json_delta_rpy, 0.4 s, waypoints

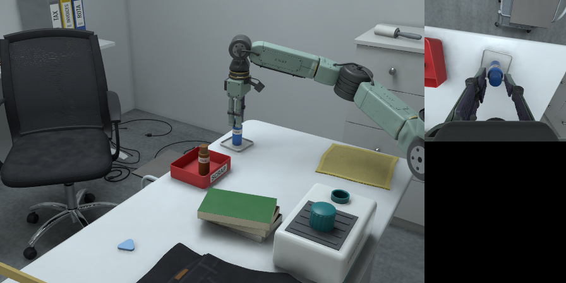R 847 -81 99, 0 0 -100, 12 -99 0, 36. Base. Camera 158 1101 694, 50 -74 -45, -83 -56 1

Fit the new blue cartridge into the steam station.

{"arm": {"position": {"x": -0.2, "y": 0.0, "z": 0.2}, "grip": 0.15}, "base": {"forward": 0.1, "left": -0.1, "turn_left": 0.0}}
